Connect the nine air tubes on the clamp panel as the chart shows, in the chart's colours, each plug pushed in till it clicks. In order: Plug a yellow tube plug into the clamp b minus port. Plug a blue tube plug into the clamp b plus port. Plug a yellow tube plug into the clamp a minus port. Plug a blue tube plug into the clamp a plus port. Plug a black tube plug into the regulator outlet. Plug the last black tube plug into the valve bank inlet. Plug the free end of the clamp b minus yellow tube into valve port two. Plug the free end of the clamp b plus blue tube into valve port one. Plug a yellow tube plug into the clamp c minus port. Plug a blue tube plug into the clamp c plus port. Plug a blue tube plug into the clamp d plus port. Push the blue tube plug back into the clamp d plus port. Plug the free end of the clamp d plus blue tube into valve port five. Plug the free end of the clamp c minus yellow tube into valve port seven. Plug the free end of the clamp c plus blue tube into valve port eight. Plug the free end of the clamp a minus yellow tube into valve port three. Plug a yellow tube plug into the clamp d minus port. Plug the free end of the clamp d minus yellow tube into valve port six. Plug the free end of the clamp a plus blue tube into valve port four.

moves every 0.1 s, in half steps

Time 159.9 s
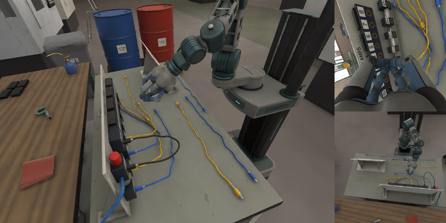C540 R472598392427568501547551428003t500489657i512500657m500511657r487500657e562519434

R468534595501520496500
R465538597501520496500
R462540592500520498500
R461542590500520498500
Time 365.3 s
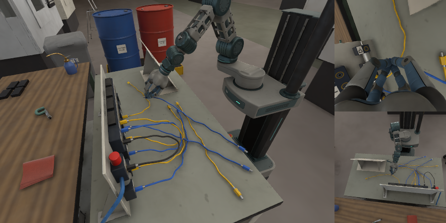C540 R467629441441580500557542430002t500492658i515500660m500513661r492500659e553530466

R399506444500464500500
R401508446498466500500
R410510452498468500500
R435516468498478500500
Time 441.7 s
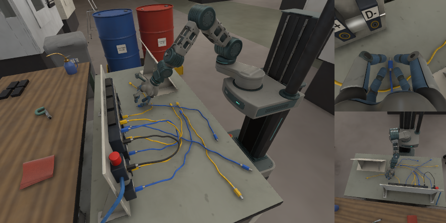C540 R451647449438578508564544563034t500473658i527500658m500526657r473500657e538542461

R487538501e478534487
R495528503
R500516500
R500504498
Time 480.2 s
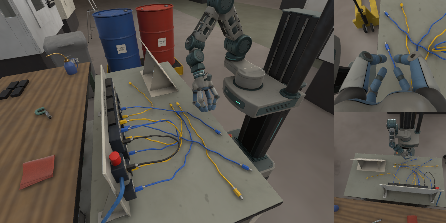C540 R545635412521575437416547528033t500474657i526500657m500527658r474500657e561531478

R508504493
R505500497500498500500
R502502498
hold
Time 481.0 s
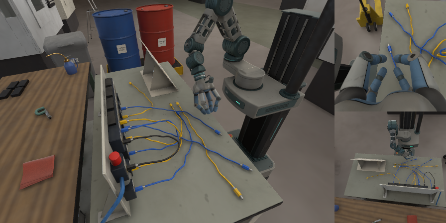C540 R547637408526575439414547521033t500474657i526500657m500527658r474500657e559532476

R521522437504470501500
R524524434504468503500
R524528436504468503500
R521530439504472503500
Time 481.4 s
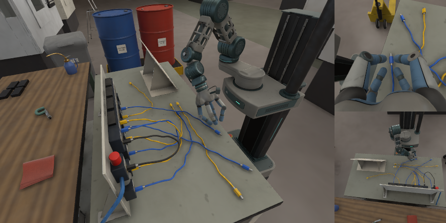C540 R552643394538577449411545502033t500474657i526500657m500527658r474500657e551536463

R517536457504482503500e482530449
R513540476502492500500
R508536491500498500500
R500528498
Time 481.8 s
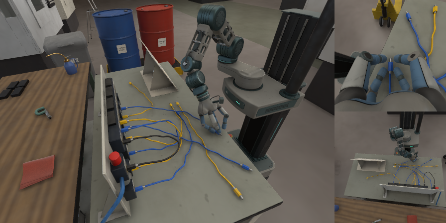C540 R555650390540578452411545497033t500474657i526500657m500527658r474500657e547542454

R500514500
hold
R500500500
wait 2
R500502500t500505500i496500500m500495500r504500500
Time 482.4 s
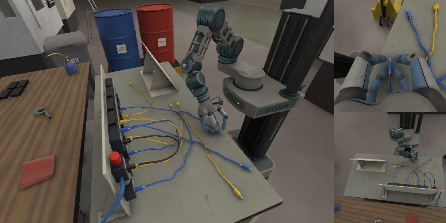C540 R555651390540578452411545498033t500474657i526500657m500526658r474500657e547543453

hold
R500504500t500505500i496500500m500495500r504500500
R500504500t500505500i496500500m500495500r504500500
Rt500505500i496500500m500499500r504500500
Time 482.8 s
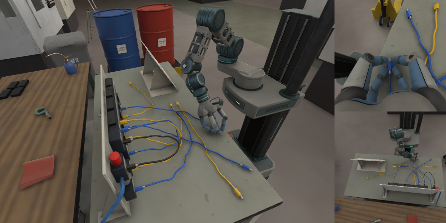C540 R555652390540578452411545498021t500480657i521500657m500521658r478500657e546543453

R500502500t500505500i496500500r504500500
Rt500505500i496500500r505500500
Rt500505500i496500500r506500500
R500500500t500505500i496500501r506500500
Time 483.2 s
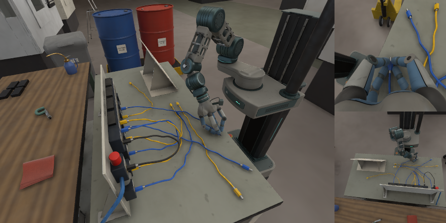C540 R555652390540578452411545497015t500487658i517500657m500521658r480500658e546543453

Rt500505500i495500500r507500499
Rt500505500i495500500r508500499
R500500500t500505499i494500499r509500498
Rt500504500i494500500r510500498
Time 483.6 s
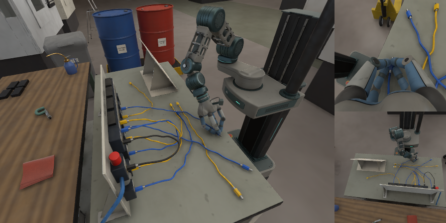C540 R555652390540578452410545497012t500492658i513500658m500522658r483500660e546543453

R500498500t500503499i493500499r510500498
R500496500i493500499r510500498
R500494500t500505497i492500496m500493497r510500495
R500494500t500509495i487500492m500488495r513500492
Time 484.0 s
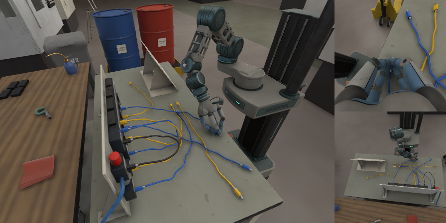C540 R555651390540578452410545498011t500492659i512500660m500522658r487500660e547542454

R500494500t500511494i483500490m500485493r516500490
Rt500512494r516500491
hold
Rm500489495
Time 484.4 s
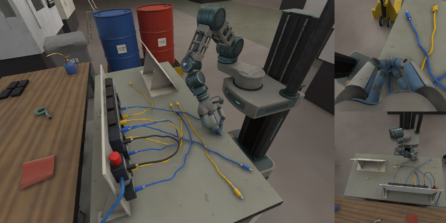C540 R555650390540578452411545498005t500493658i511500659m500517656r488500659e547542454

hold
hold
Rt500517490i475500484m500480489r525500484
Rt500525483i464500473m500469480r537500473
R500498500t500528480i460500468m500465475r540500468
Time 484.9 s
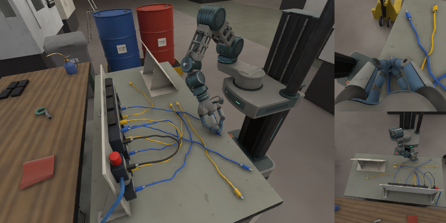C540 R555650390540578452411545498004t500494658i511500659m500517656r488500659e547542454

Rr541500468
R500496500
R500494500
R500492500
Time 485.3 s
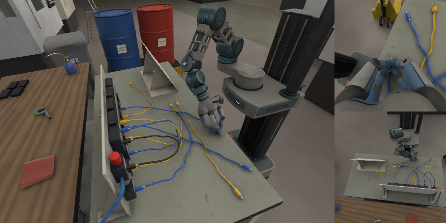C540 R554649390540578452410544498004t500494658i510500658m500517656r488500659e547541454

R502492500
hold
hold
hold
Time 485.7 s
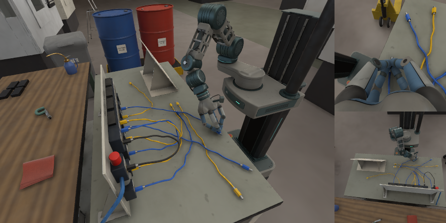C540 R555648390540578452411545498004t500494658i510500658m500517656r488500659e548541455

R488492508500510500500
R476482515500522500500
R466474524500532500500
R464470525500538500500
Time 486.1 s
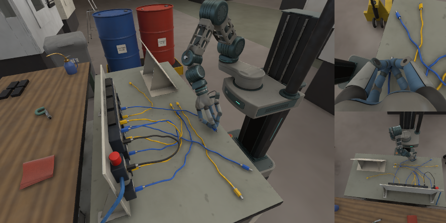C540 R550645393533578447411545510004t500494658i510500658m500517656r488500659e550538459

R464470525500538500500
R464470527500538500500
R462470527500538502500
R462470527500538500500
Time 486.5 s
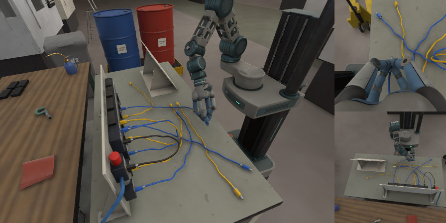C540 R542639398517578439417544534004t500494658i510500658m500517656r488500659e557532468

R462470527500538500500
R462470527500538500500
R464470527500538500500
R464470525500538500500
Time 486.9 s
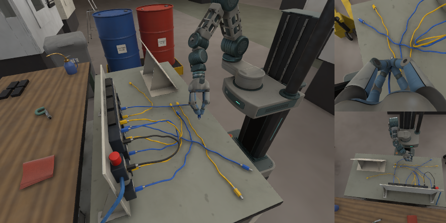C540 R533632404498578437432545558004t500494658i510500658m500517656r488500659e565527475

R462470525500538500500
R462470527502538500500
R462470527502538500500
R460468524500538502500
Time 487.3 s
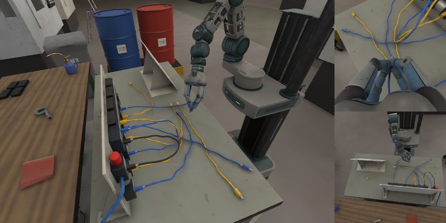C540 R525626409483578440448545573004t500494658i510500658m500517656r488500659e573524479

R455462519500540502500
R448454514502540500500
R438446501502538498500
R426440493502538498500e508500493
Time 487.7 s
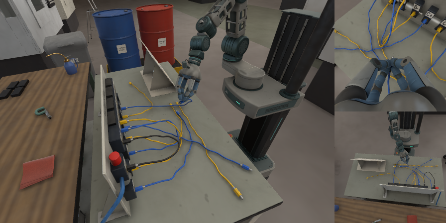C540 R512615412465578449474544586004t500494658i510500658m500517656r488500659e579521482

R415442486502538498500
R410446483502536500500m500465475
R400456479502536500500
R396466478502534498500
